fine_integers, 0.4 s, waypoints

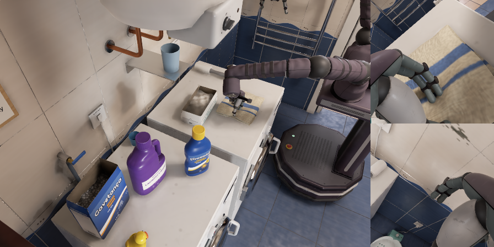R 562 51 1223, 0 0 -100, 100 0 0, 114, tips 15 -25 137, 23 109 141, 6 109 141, -9 32 70, -22 32 63. L 536 518 871, 0 0 -100, -2 100 0, 35, tips 15 -8 140, 24 -59 141, 7 -56 141, -9 -32 70, -22 -32 62. Camera 244 1578 1899, 34 -59 -73, -87 -50 0
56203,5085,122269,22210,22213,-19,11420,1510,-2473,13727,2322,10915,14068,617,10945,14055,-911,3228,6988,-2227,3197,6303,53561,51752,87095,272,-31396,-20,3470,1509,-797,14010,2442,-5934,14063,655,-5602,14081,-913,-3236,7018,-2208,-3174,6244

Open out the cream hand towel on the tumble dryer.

56213,5107,122271,22209,22213,-21,11420,1511,-2436,13742,2305,10921,14064,594,10946,14055,-913,3228,6977,-2225,3198,6294,53515,51286,86767,267,-31378,-20,1529,1508,-1169,14003,2302,-5754,14090,658,-4774,14066,-916,-3237,7027,-2275,-3126,6293
